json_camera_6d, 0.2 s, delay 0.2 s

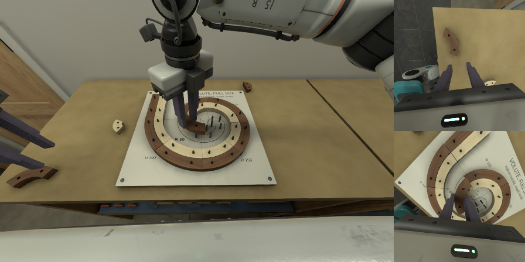R -26 -33 379, 0 60 80, 72 -56 42, 29. L -375 55 314, 4 60 80, -18 -78 59, 45. Base. Head -2 53. Camera 365, 0 -60 -80
{"right": {"position": [-0.026, -0.033, 0.379], "rotation": [-0.698, -0.573, 0.429, 0.716, -0.558, 0.420], "gripper": 0.029}, "left": {"position": [-0.375, 0.055, 0.314], "rotation": [-0.982, 0.171, -0.076, -0.182, -0.784, 0.594], "gripper": 0.045}, "base": [0.000, 0.000, 0.000], "head": [-0.035, 0.924]}

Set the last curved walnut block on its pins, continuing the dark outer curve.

{"right": {"position": [-0.029, -0.030, 0.382], "rotation": [-0.713, -0.560, 0.421, 0.701, -0.568, 0.431], "gripper": 0.017}, "left": {"position": [-0.442, 0.086, 0.317], "rotation": [-0.935, 0.285, -0.212, -0.355, -0.744, 0.566], "gripper": 0.045}, "base": [0.000, 0.000, 0.000], "head": [-0.036, 0.924]}
